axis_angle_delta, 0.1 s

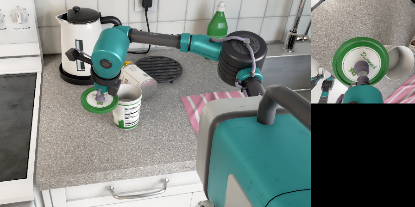R 542 -310 141, 36 -16 -92, 31 -91 28, 0. Camera 40 244 685, 41 -69 -60, -84 -54 5

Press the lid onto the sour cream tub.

position: -0.5 -1.3 1.0; rotation: -0.68 -0.73 0.00 1.5
